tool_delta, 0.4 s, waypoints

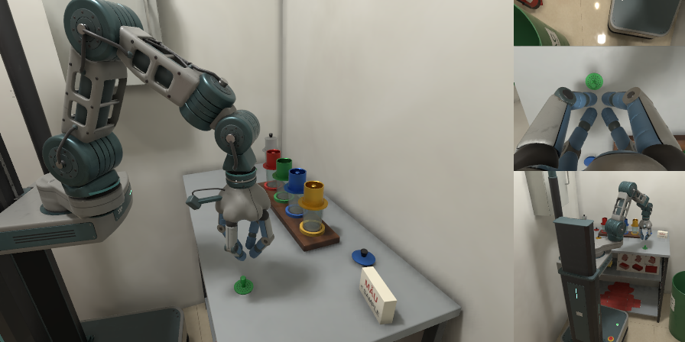R -37 389 492, 0 100 1, 45 -1 89, 18, tips 0 -18 157, 19 0 158, 0 18 157, -19 0 157. Camera 486, -1 39 92, 100 3 0

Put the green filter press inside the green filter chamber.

R501482517500500500501t500501500i500500500m500500500r500500500
